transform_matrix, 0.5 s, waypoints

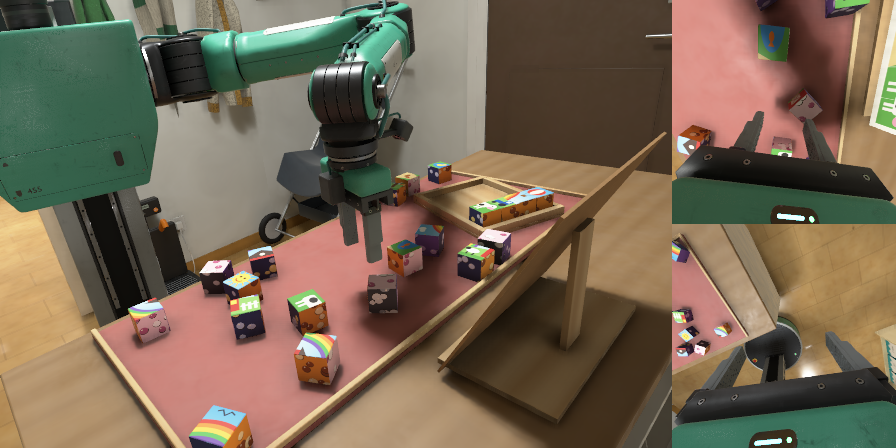R 515 -199 330, 0 0 -100, 0 -100 0, 110. L 571 342 95, -1 2 -100, 100 0 -1, 54. Base. Camera 1077 73 385, -83 38 -41, 46 88 -11
right matrix: 1.000 -0.001 -0.002 0.515 -0.001 -1.000 -0.002 -0.199 -0.002 0.002 -1.000 0.330; gripper: 0.110
left matrix: 0.003 1.000 -0.007 0.571 1.000 -0.002 0.018 0.342 0.018 -0.007 -1.000 0.095; gripper: 0.054
base: 0.000 0.000 0.000

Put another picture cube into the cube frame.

right matrix: 1.000 -0.001 -0.001 0.515 -0.001 -1.000 -0.001 -0.200 -0.001 0.001 -1.000 0.330
left matrix: -0.012 1.000 -0.006 0.581 1.000 0.012 0.017 0.241 0.017 -0.005 -1.000 0.086
